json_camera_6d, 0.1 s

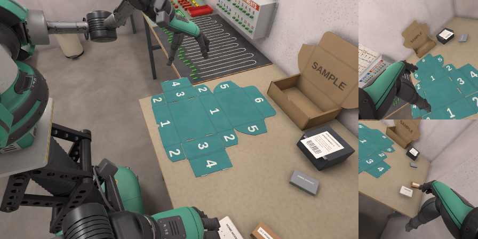R 3 223 408, 4 64 77, 95 -25 17, 96, tips 15 -12 123, 21 106 124, 4 106 125, -13 107 122, -28 104 102. L 26 -189 643, 3 64 77, -95 25 -17, 96, tips 15 12 123, 21 -106 124, 4 -106 125, -13 -107 122, -28 -104 102. Base. Camera 693, -4 -65 -76
{"right": {"position": [0.003, 0.223, 0.408], "rotation": [-0.298, -0.726, 0.620, 0.954, -0.251, 0.165], "gripper": 0.096, "thumb": [0.015, -0.012, 0.123], "index": [0.021, 0.106, 0.124], "middle": [0.004, 0.106, 0.125], "ring": [-0.013, 0.107, 0.122], "little": [-0.028, 0.104, 0.102]}, "left": {"position": [0.026, -0.189, 0.643], "rotation": [0.300, 0.726, -0.619, -0.953, 0.250, -0.168], "gripper": 0.096, "thumb": [0.015, 0.012, 0.123], "index": [0.021, -0.106, 0.124], "middle": [0.004, -0.106, 0.125], "ring": [-0.013, -0.107, 0.122], "little": [-0.028, -0.104, 0.102]}, "base": [0.000, 0.000, 0.000]}

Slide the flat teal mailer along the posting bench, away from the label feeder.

{"right": {"position": [0.003, 0.218, 0.410], "rotation": [-0.298, -0.722, 0.624, 0.954, -0.249, 0.168], "gripper": 0.096, "thumb": [0.015, -0.012, 0.123], "index": [0.021, 0.106, 0.124], "middle": [0.004, 0.106, 0.125], "ring": [-0.013, 0.107, 0.122], "little": [-0.028, 0.104, 0.102]}, "left": {"position": [0.026, -0.192, 0.647], "rotation": [0.300, 0.722, -0.624, -0.953, 0.249, -0.169], "gripper": 0.096, "thumb": [0.015, 0.012, 0.123], "index": [0.021, -0.106, 0.124], "middle": [0.004, -0.106, 0.125], "ring": [-0.013, -0.107, 0.122], "little": [-0.028, -0.104, 0.102]}, "base": [0.000, 0.001, 0.001]}
